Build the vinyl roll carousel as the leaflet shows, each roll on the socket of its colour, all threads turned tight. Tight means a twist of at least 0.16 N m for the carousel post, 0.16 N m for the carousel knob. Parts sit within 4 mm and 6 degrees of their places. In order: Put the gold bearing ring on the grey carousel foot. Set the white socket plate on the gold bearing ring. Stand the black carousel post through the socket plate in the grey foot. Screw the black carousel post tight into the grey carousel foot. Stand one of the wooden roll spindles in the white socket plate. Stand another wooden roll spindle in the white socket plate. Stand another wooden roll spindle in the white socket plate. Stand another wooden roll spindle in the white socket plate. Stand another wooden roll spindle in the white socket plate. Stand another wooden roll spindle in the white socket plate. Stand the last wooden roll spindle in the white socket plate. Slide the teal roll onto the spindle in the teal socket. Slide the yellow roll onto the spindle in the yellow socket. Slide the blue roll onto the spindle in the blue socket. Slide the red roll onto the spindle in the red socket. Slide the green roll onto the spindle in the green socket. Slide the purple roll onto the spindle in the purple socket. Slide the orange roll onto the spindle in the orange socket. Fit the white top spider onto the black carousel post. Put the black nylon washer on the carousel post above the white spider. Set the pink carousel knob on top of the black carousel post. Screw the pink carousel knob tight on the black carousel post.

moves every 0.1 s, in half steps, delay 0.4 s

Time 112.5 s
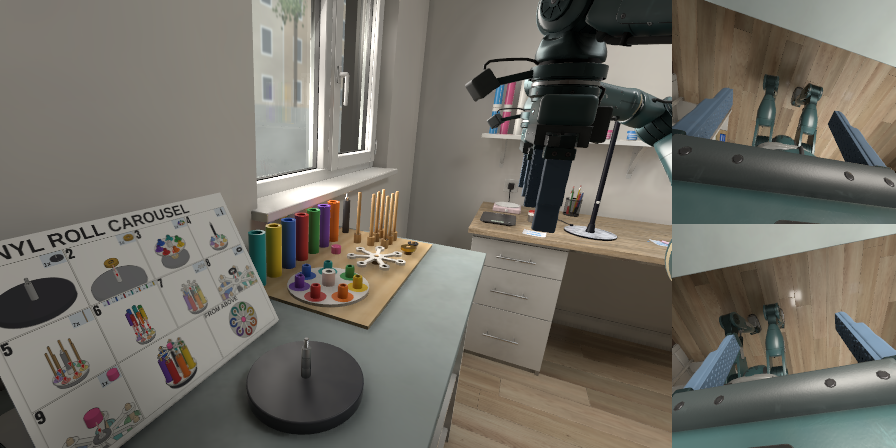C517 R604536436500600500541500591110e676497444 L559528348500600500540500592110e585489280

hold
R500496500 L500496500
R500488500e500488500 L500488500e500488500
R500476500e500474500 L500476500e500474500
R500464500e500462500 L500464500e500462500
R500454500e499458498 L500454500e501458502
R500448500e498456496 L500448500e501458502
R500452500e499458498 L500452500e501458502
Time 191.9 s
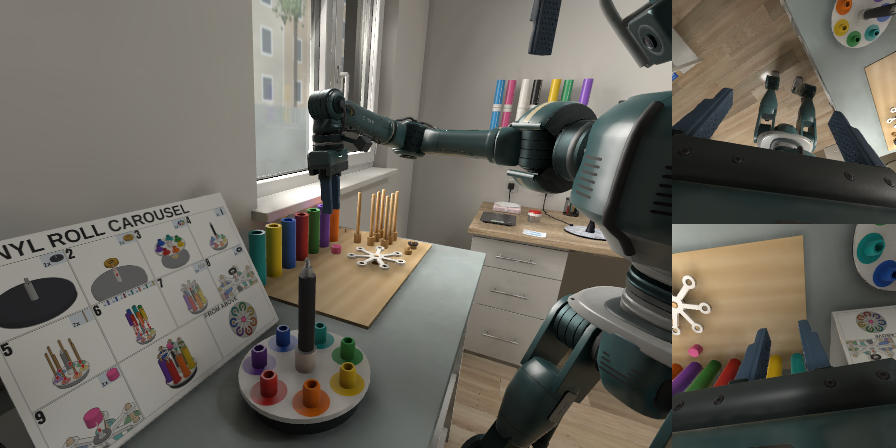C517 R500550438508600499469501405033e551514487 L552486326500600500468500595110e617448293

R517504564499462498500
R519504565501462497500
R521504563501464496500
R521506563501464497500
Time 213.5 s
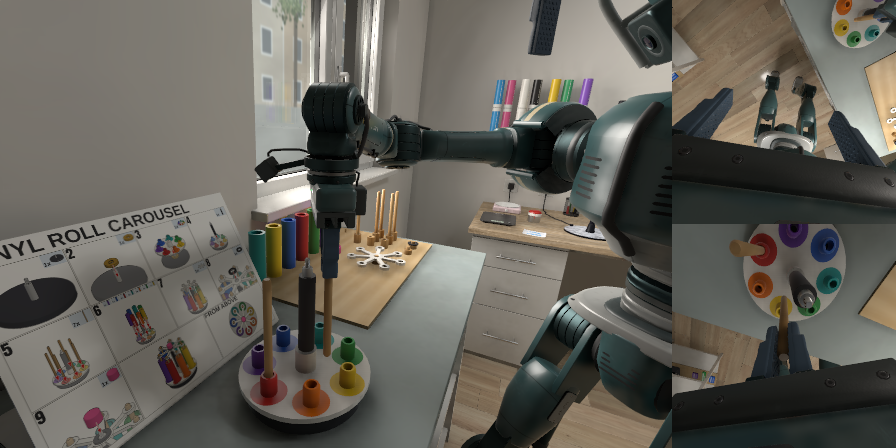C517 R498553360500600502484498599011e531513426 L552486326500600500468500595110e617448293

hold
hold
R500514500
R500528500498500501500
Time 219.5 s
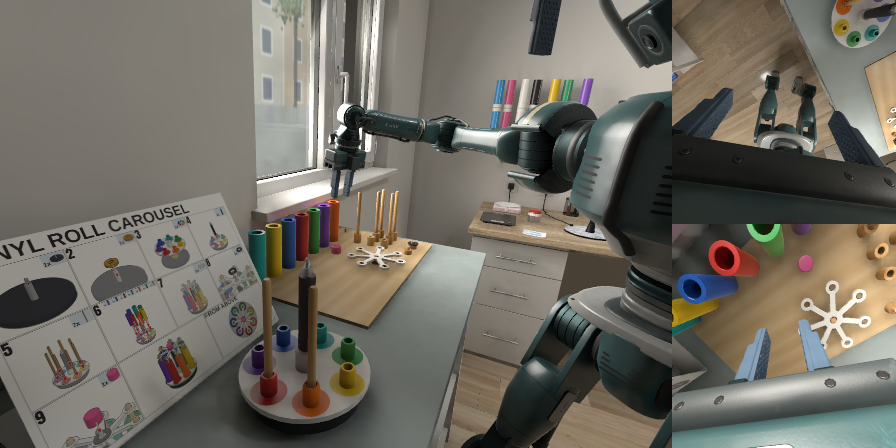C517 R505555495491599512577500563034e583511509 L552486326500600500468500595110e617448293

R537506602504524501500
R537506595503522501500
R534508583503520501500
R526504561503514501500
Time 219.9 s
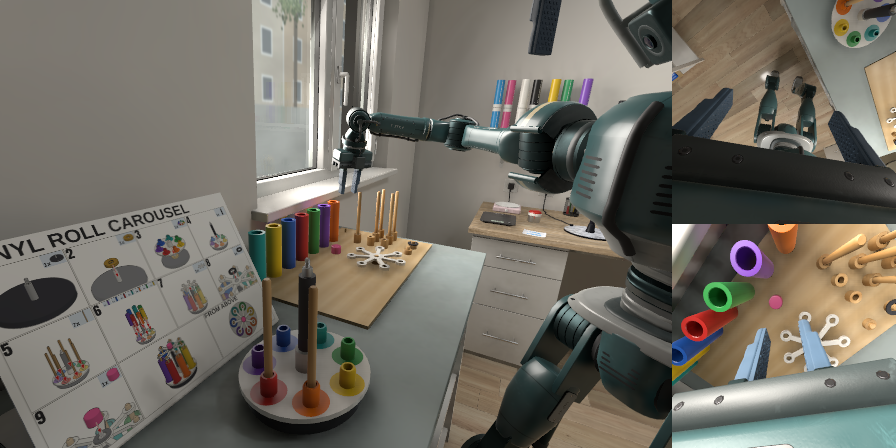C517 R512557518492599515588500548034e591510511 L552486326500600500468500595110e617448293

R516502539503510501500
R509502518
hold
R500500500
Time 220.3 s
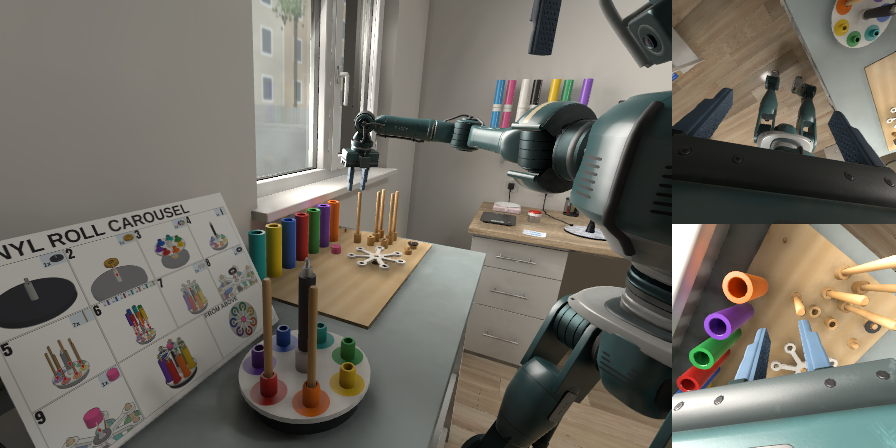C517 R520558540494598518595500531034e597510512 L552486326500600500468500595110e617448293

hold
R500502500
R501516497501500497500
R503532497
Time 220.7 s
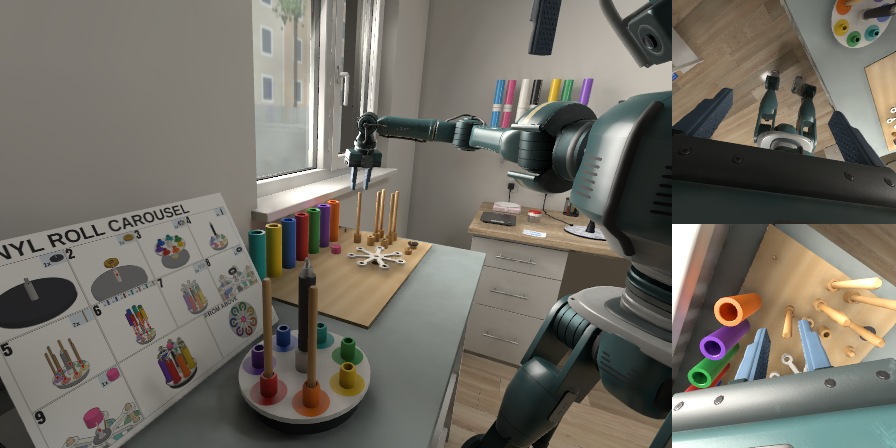C517 R522559543494598519596500528034e597510512 L552486326500600500468500595110e617448293

R501544497
R502550499
R500544500
R500534500
R500518500
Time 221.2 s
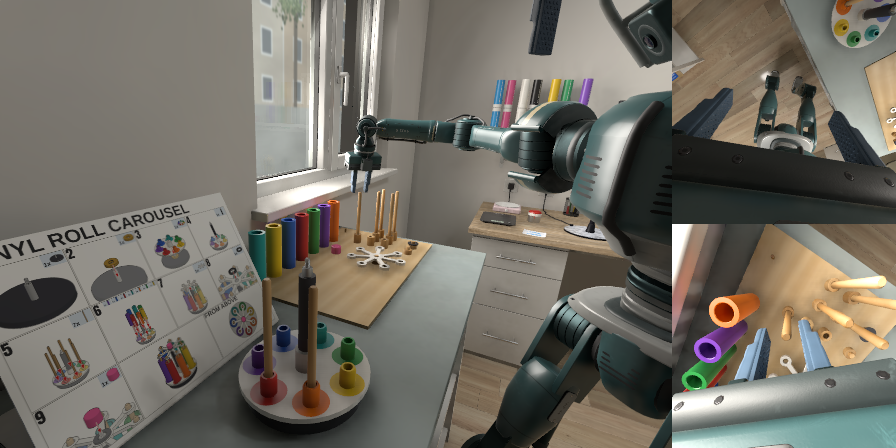C517 R522562543495598520596499528034e597510512 L552486326500600500468500595110e617448293

hold
hold
R500500500500500500466
hold
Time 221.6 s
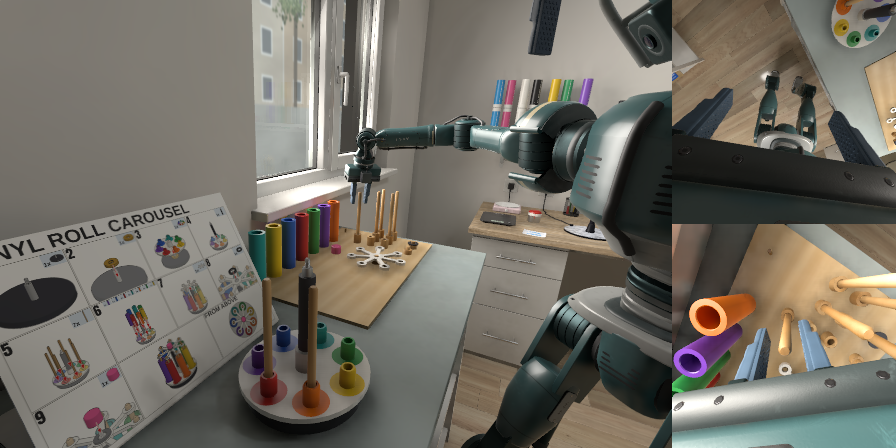C517 R522571543495598519596499528034e597509512 L552486326500600500468500595110e617448293

hold
hold
hold
hold
hold
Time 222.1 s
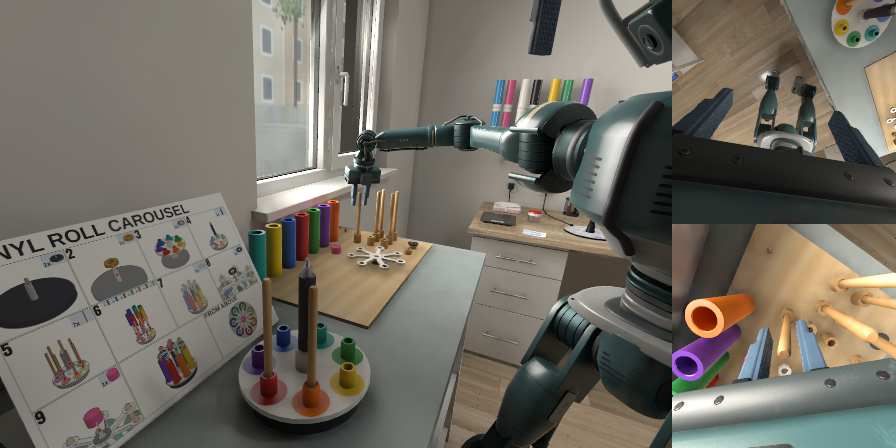C517 R522572543495598519596499528024e597509512 L552486326500600500468500595110e617448293

hold
R500486500
R500472500
R500462500e503506501
R497456497
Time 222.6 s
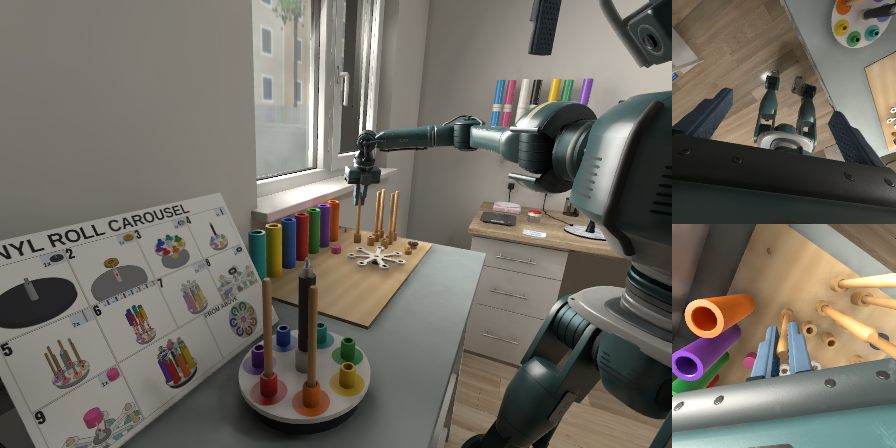C517 R522572543495598519596499528011e597509512 L552486326500600500468500595110e617448293

R487454481500496500500
R476458462500490500500
R462466437500484500500
R452474420500480500500
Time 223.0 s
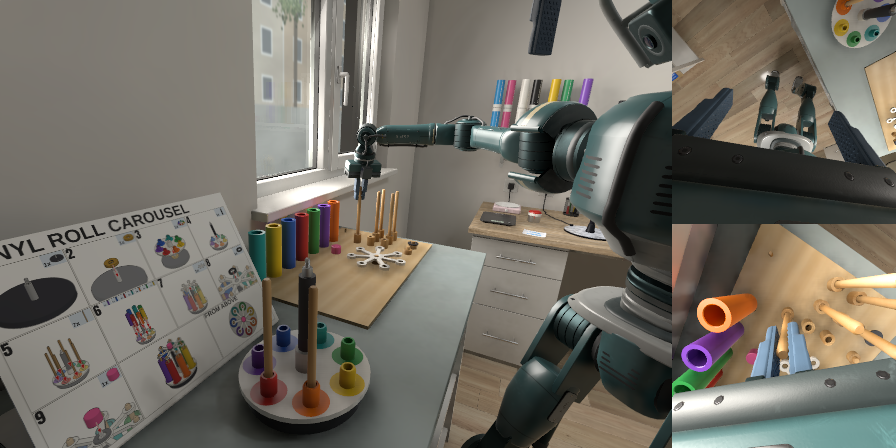C517 R522566543495598519596499528011e597510512 L552486326500600500468500595110e617448293

R448484408500478500500
R448490404499478498500
R452492403499478498500
R453494400498476501500
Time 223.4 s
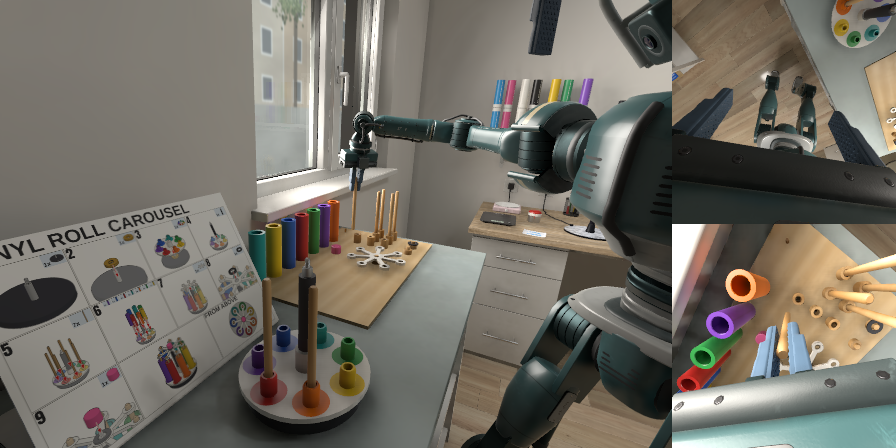C517 R516557533493598519593499536011e595510512 L552486326500600500468500595110e617448293

R456496401498476501500
R455498399500478500500
R457500399500478500500
R459500400500476500500
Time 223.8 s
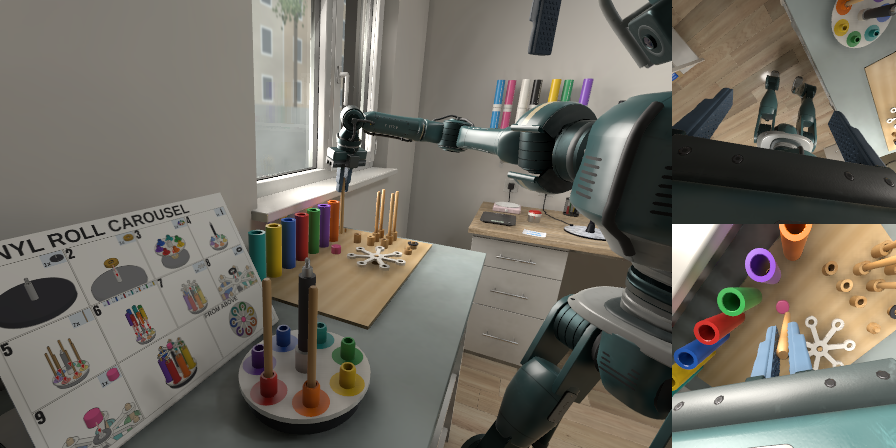C517 R504555510490598518585499553011e584511509 L552486326500600500468500595110e617448293

R461500397498476501500e447500470 Le499500498
R463500397498476501500
R464498396500478500500
R466500395500478500500
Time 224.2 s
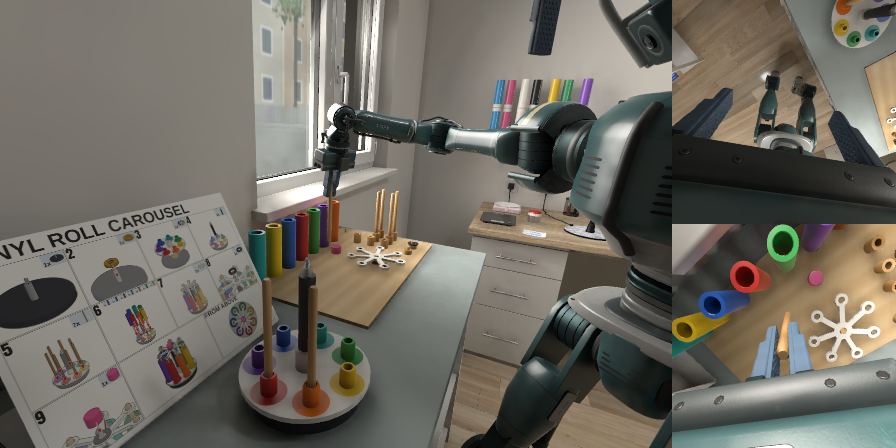C517 R496554491488598516576499565011e575512506 L552486326500600500468500595110e617448293

R466500395498476501500
R469500396498476501500
R471498396500478500500
R470498394500478500500
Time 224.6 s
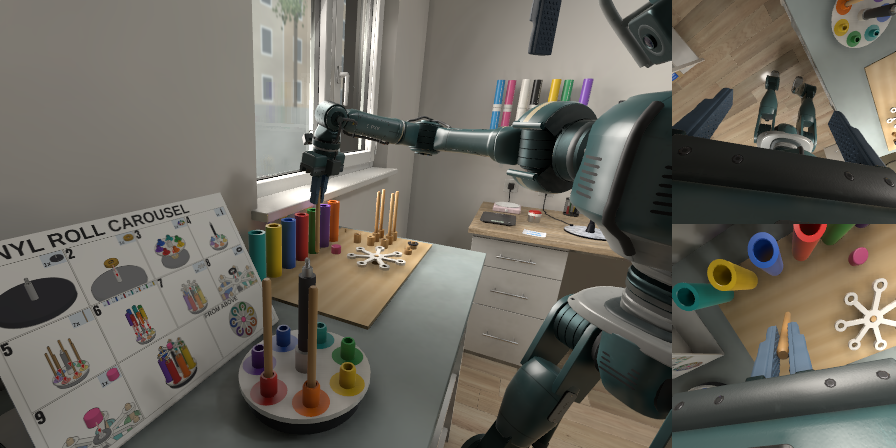C517 R487554465485598514562498579011e560513496 L552486326500600500468500595110e617448293

R472500393500476500500
R475500394500476500500
R476500394499478503500
R478500393499478503500
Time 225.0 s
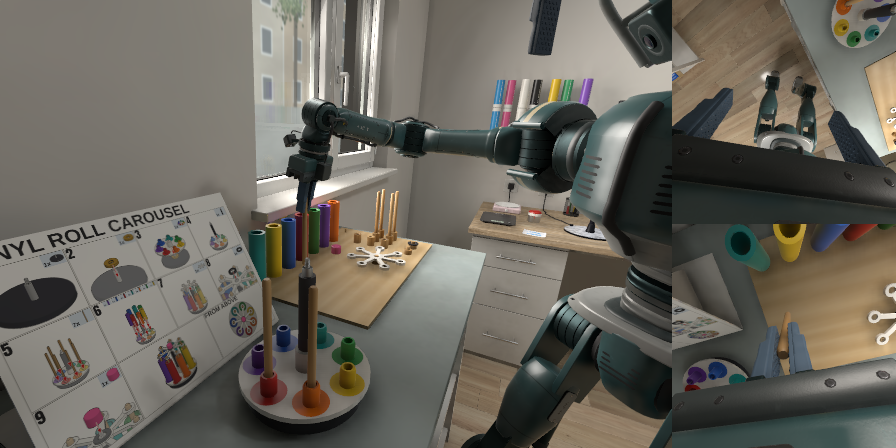C517 R482554446483598511549499587011e551514487 L552486326500600500468500595110e617448293

R481500394500476500500e465490426
R482498392500476500500
R482498392498478501500
R485500393498478501500
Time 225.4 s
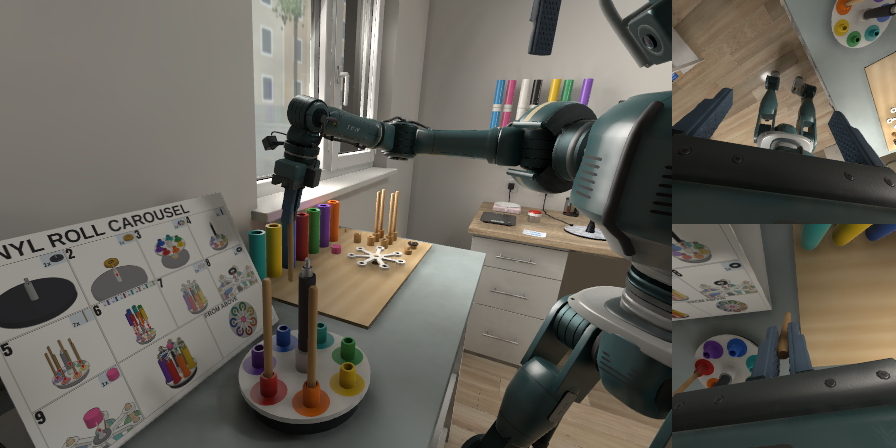C517 R476554423481598508533499594011e540514473 L552486326500600500468500595110e617448293

R488500391500476500500
R490498391500476500500
R493498398500478500500
R496500412499482503500
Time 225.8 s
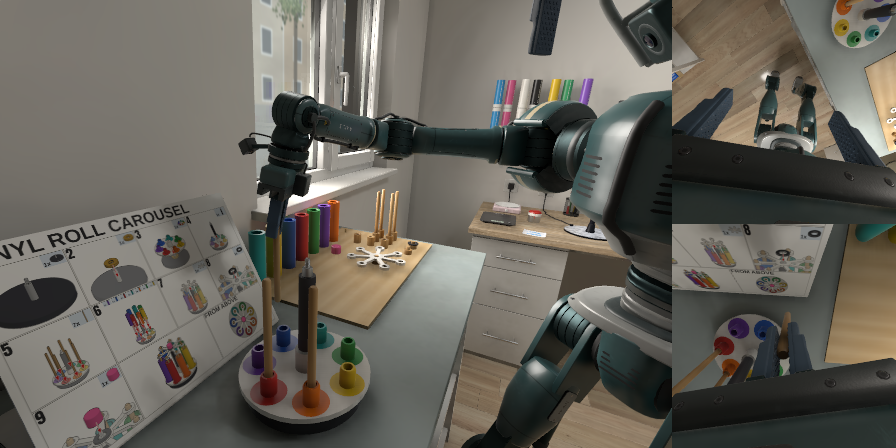C517 R472553400481598504517499599011e533512455 L552486326500600500468500595110e617447293

R498500437499488503500
R500500458500492500500
R499500479500494500500
hold
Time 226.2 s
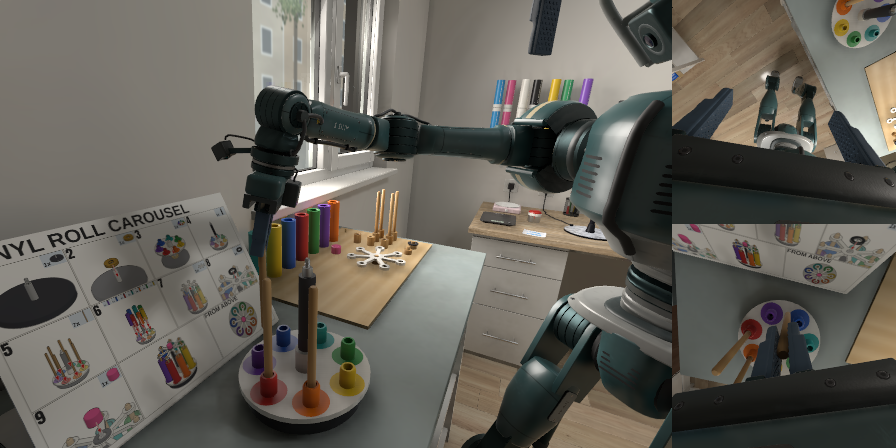C517 R471553375480598501498499600011e531510431 L552486326500600500468500595110e617447293

hold
hold
R500512500
R503526501
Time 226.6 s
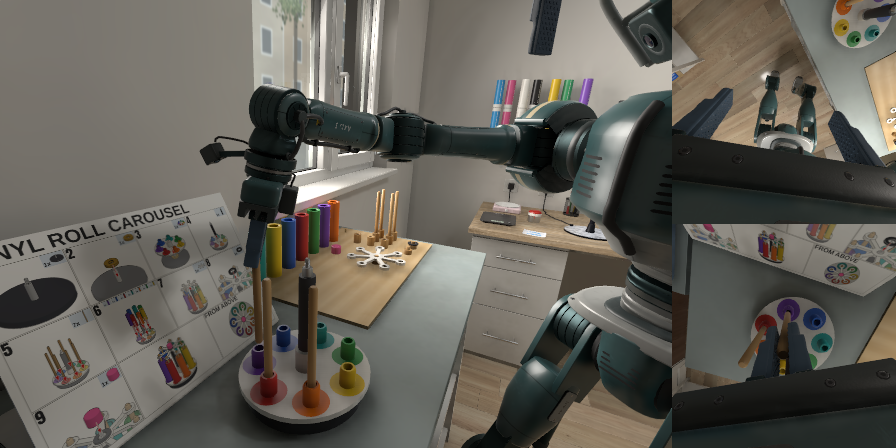C517 R471553369480598500494498600011e531510425 L552486326500600500468500595110e617448293

R501536504
R501538502
R500534500
R500528500
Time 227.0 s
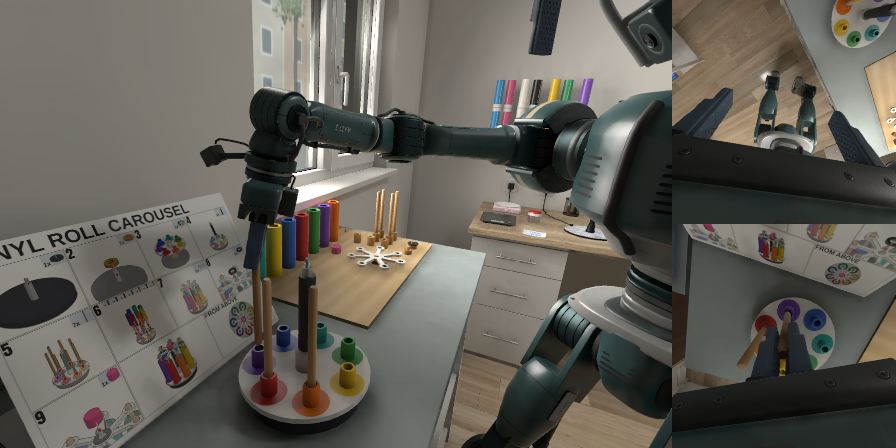C517 R471555369480598500494499600011e531510425 L552486326500600500468500595110e617448293

R500516500
hold
hold
R500502500500500500515
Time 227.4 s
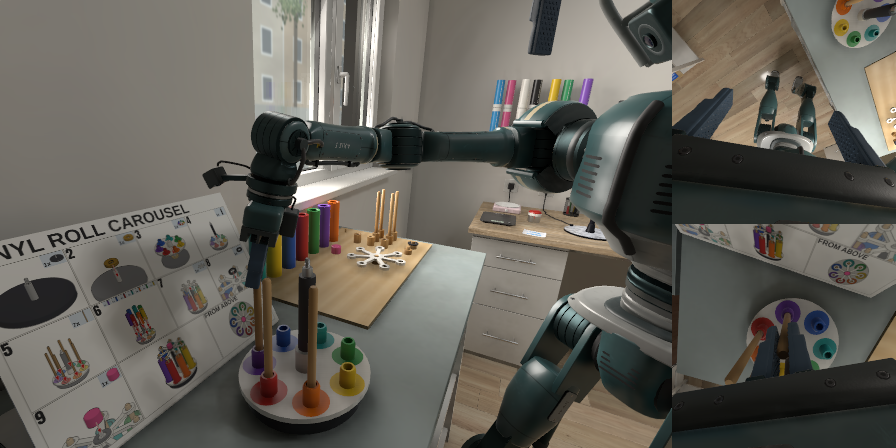C517 R471563370480598500494499600011e531515426 L552486326500600500468500595110e617448293

hold
hold
hold
hold
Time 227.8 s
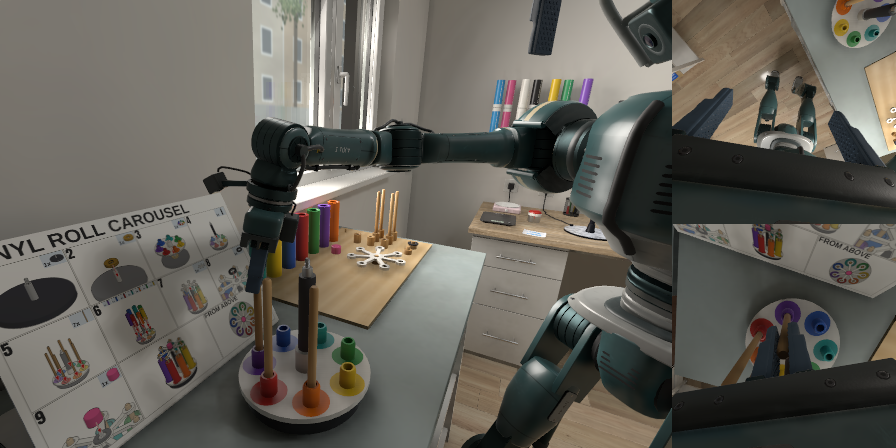C517 R471564369480598500494499600011e531515426 L552486326500600500468500595110e617448293

hold
hold
hold
hold
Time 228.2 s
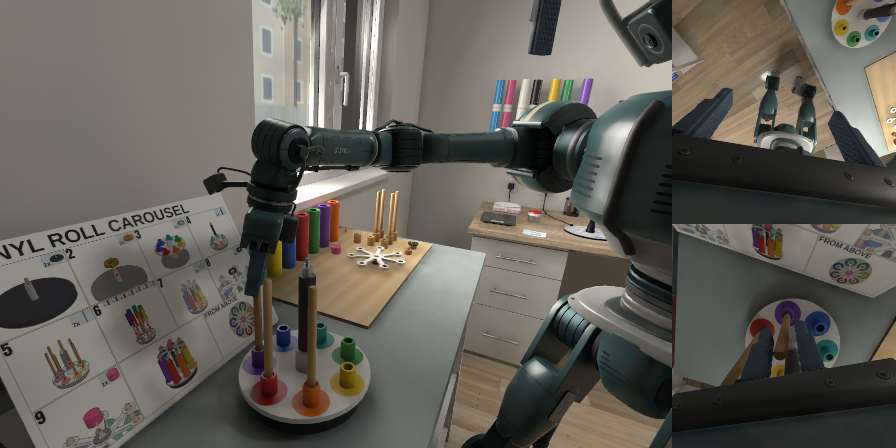C517 R471564370480598500494499600026e531515427 L552486326500600500468500595110e617448293

hold
hold
R500496500
R500486500
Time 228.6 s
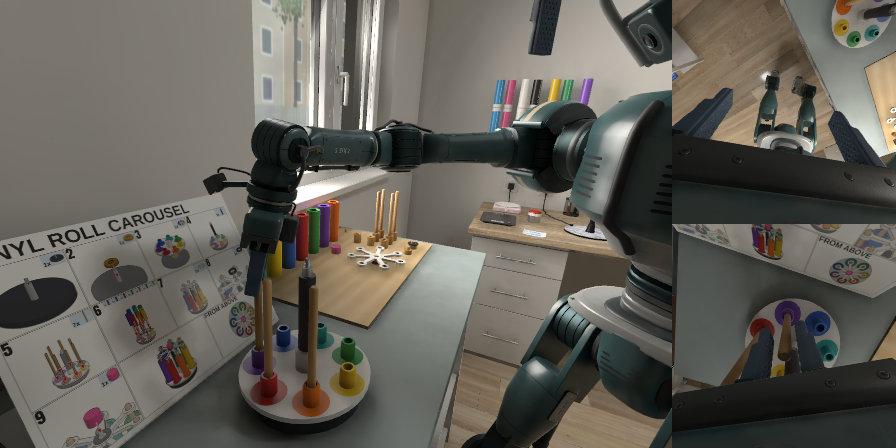C517 R471564370480598500494499600026e531515427 L552486326500600500468500595110e617448293

R501470502
R500444506500502500500
R502424516500504500500
R505418538500510500500
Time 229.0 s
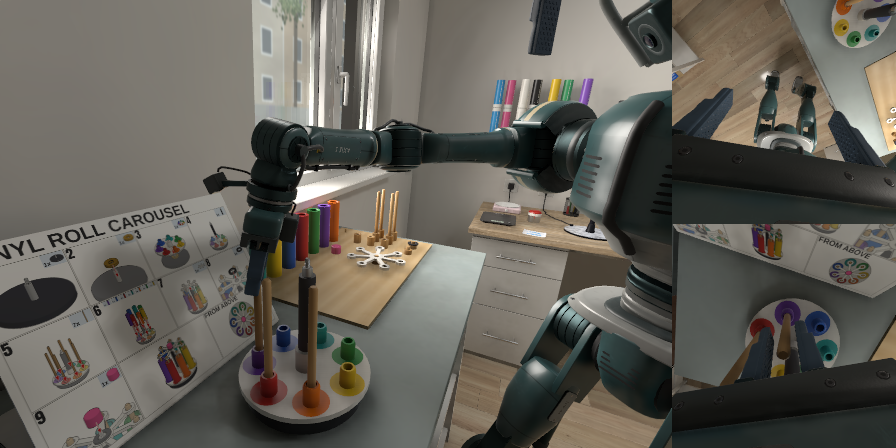C517 R471563370480598500494499600026e531515427 L552486326500600500468500595110e617448293

R512426562499514498500
R517448588499520496500
R522472601501524496500
R526492608501526496500
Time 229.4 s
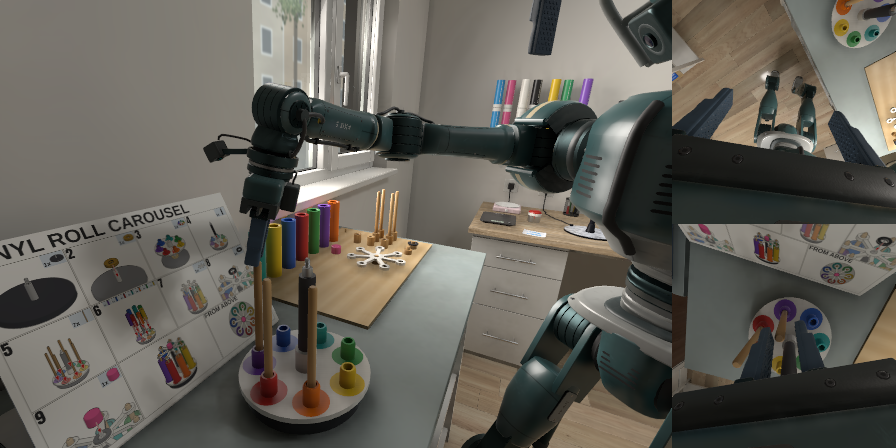C517 R471550372480598501496499600026e531510428 L552486326500600500468500595110e617448293

R530504606499524496500
R533512609499526496500
R534514607501526496508
R536512606501526496500
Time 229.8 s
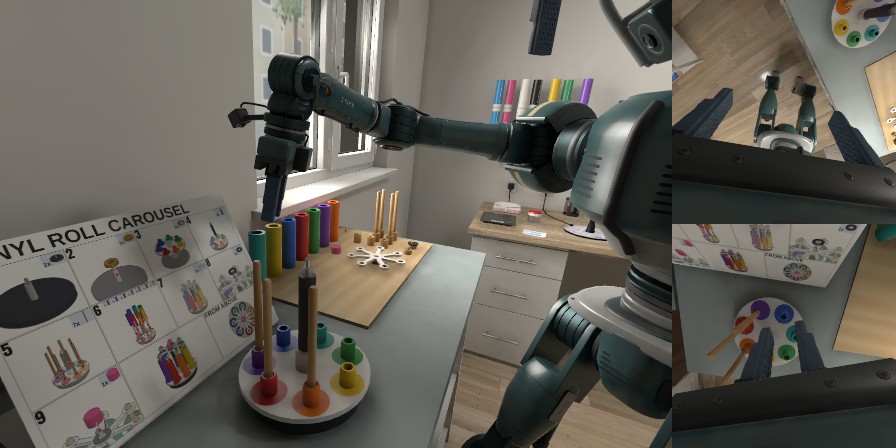C517 R475541391482598503512499599026e531505444 L552486326500600500468500595110e617448293

R536510604499524496500
R537512603499524496500
R540512605501526496500
R542512604499526496500
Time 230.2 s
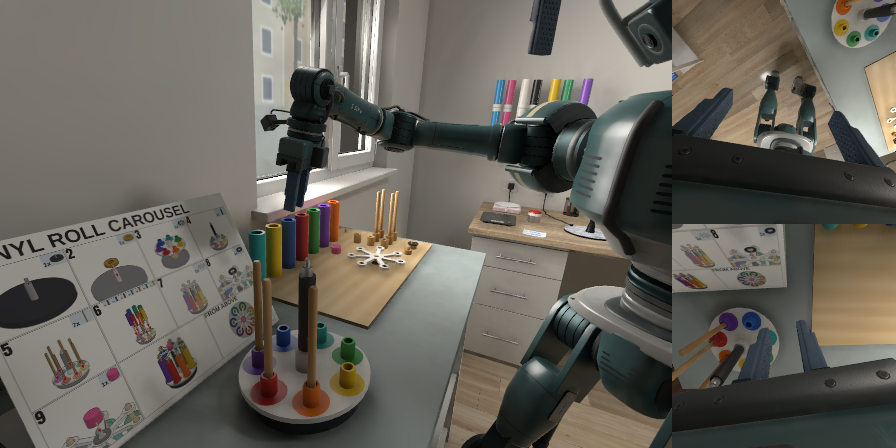C517 R483543418485599506533499594034e539509470 L552486326500600500468500595110e617448293

R544512603499526496500
R543512601499526496500
R546510603499526496500
R547510600499524496500
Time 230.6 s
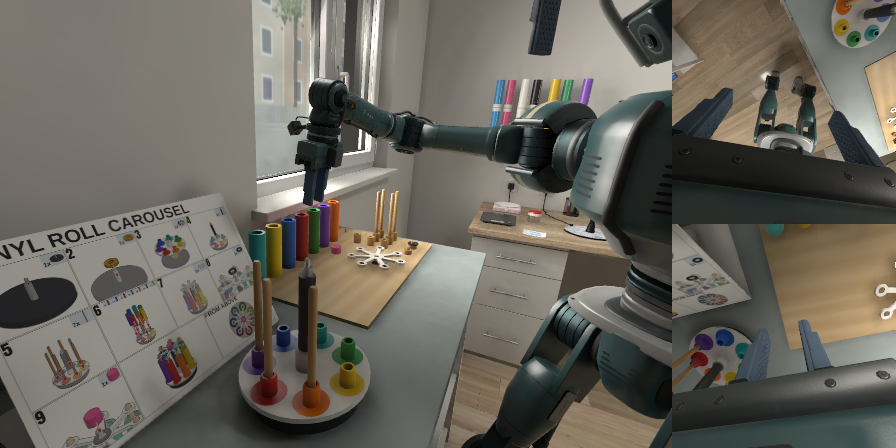C517 R491546440488599507550500587034e550511487 L552486326500600500468500595110e617448293

R548512602499524496500
R549512599497526497500
R551512599497526497500
R551510599499526496500
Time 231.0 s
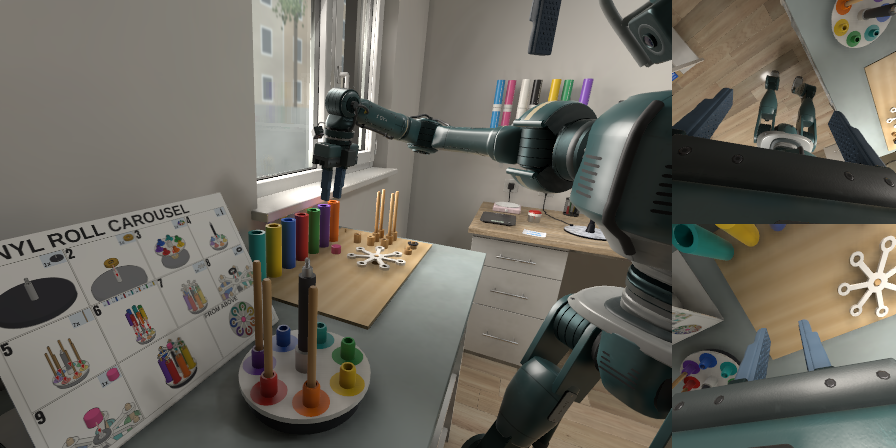C517 R500548459492599507564500577034e562512497 L552486326500600500468500595110e617448293

R552510598499526496500
R554512595497524499500
R554512597497524499500e572496517
R556510595497526499500e564500511
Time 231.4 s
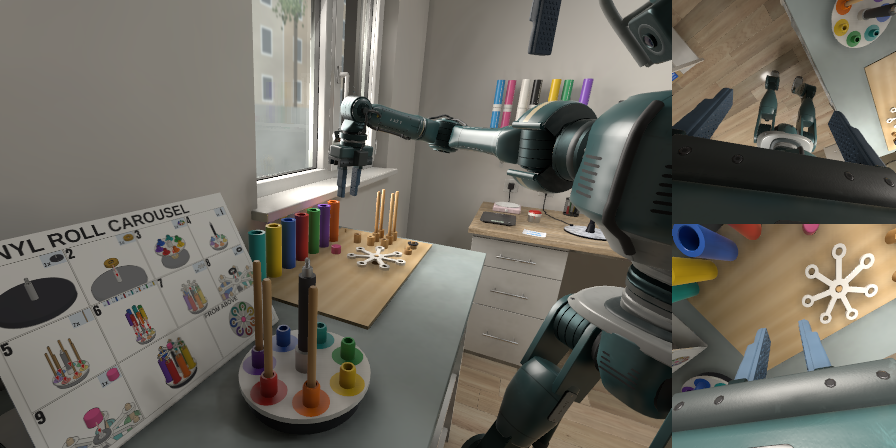C517 R511551481495600506577500563034e579511507 L552486326500600500468500595110e617448293

R557510594497526499500e567500508
R559512593497526499500e559494504
R561512593497526497500e554496502
R563510592497526499500e553498500
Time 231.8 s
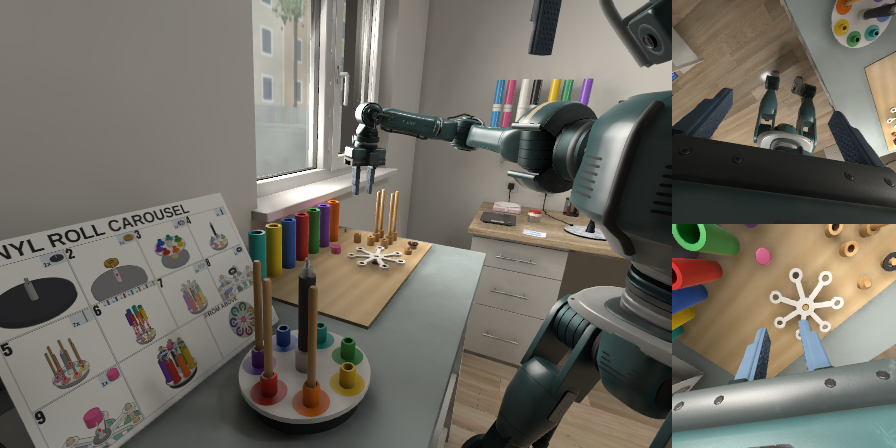C517 R522554502498600505588500548034e595510512 L552486326500600500468500595110e617448293

R564510588497524499500e546498498
R562512582499522498500e537496497
R555510569499520498500e533502497
R542504551498516501500
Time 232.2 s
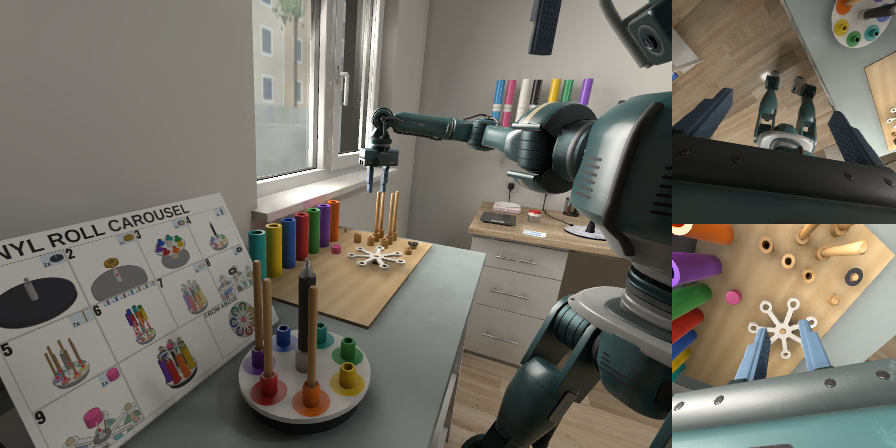C517 R535556522500600502595499530034e608509513 L552486326500600500468500595110e617448293

R529504534500510500500
R515504518500506500500
hold
hold
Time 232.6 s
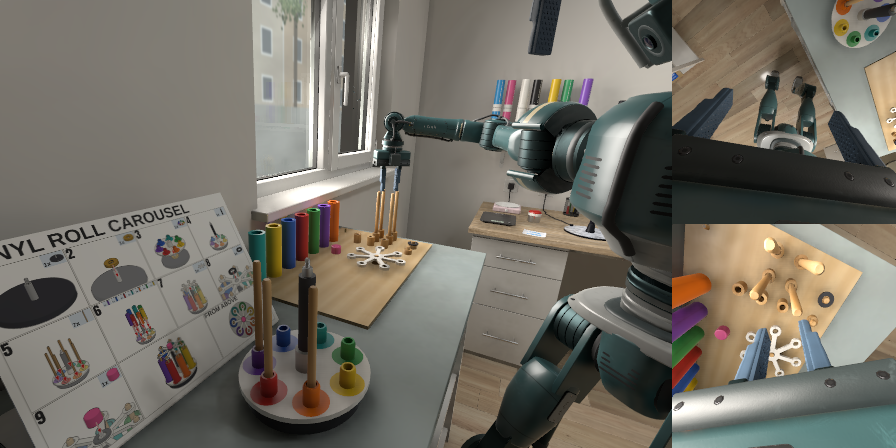C517 R548558539500600500599500513034e618509512 L552486326500600500468500595110e617447293

hold
R499514496
R500532494501498497500
R501546496
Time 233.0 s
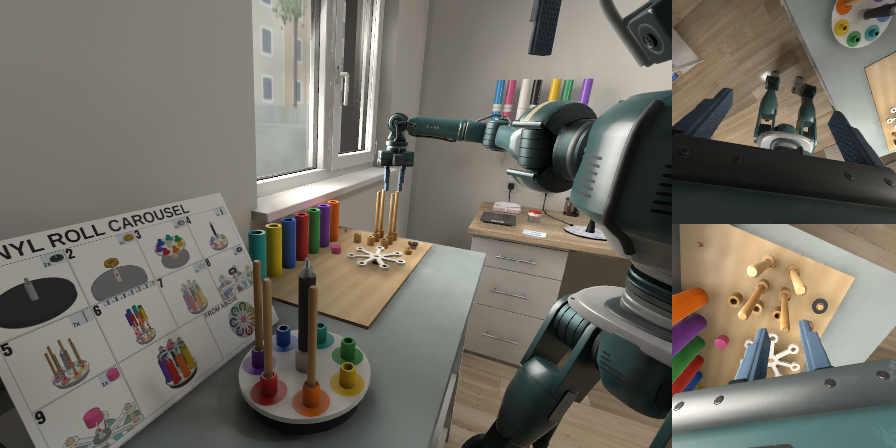C517 R550559541500600500599500510034e619509512 L552486326500600500468500595110e617447293

R499552498
R500544500
R500532500
R500516500
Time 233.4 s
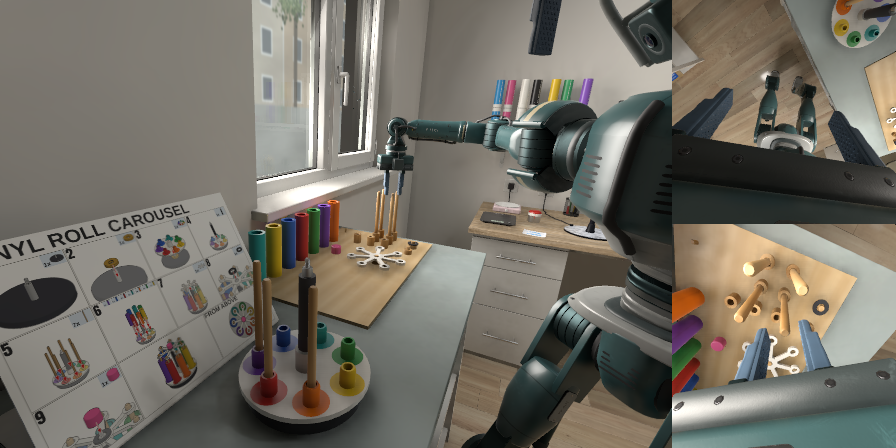C517 R550563541501600500599498511034e619509512 L552486326500600500468500595110e617447293

R500506500
hold
R500500500500500500466
hold
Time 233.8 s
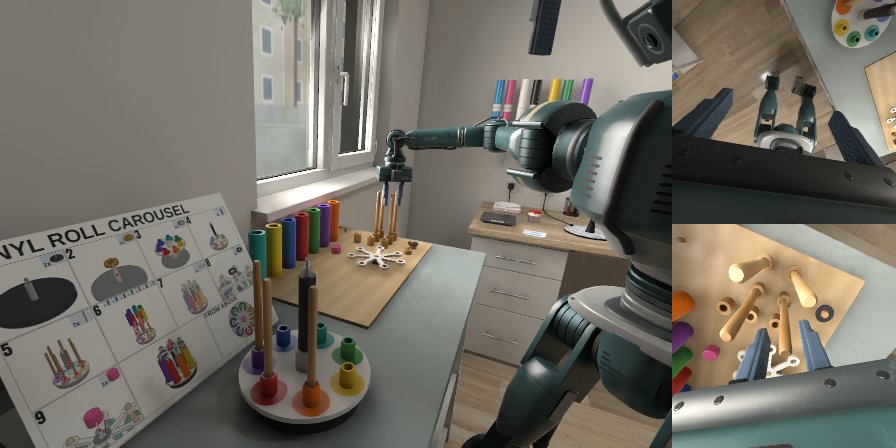C517 R550572540502600500599498511034e619510512 L552486326500600500468500595110e617447293

hold
hold
hold
hold
hold
